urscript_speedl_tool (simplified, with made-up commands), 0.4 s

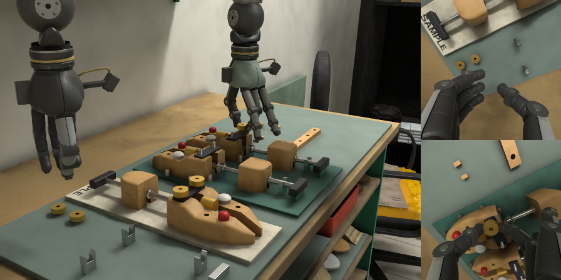R 76 330 1021, 0 100 0, 58 0 -81, 20, tips 0 -20 144, 23 87 142, 0 18 146, -23 78 145. L -220 281 664, 0 100 0, 49 0 -87, 20, tips 0 19 145, 23 -18 147, 0 -18 147, -23 -18 147. Base. Camera 1320, 0 34 94, 100 -1 0

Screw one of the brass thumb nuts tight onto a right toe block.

right: speedl(in_tool([0.000, 0.000, 0.000, 0.01, 0.00, 2.18]), a=5)
right: rq_move(243)
right: set_thumb([0.000, 0.000, 0.000])
right: set_index([0.000, 0.000, 0.000])
right: set_middle([0.000, 0.000, 0.000])
right: set_ring([0.000, 0.000, 0.000])
left: speedl(in_tool([0.000, 0.000, 0.000, 0.00, 0.00, 0.00]), a=5)
left: rq_move(216)
left: set_thumb([0.000, 0.000, 0.000])
left: set_index([0.000, 0.000, 0.000])
left: set_middle([0.000, 0.000, 0.000])
left: set_ring([0.000, 0.000, 0.000])
set_base([0.000, 0.000, 0.000])
